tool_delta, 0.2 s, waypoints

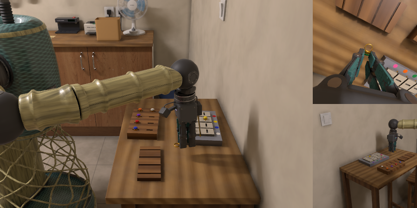R 96 509 753, 8 100 0, -13 1 99, 14. Camera 571, 0 45 89, 100 0 0

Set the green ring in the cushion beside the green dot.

R493513479501485502494
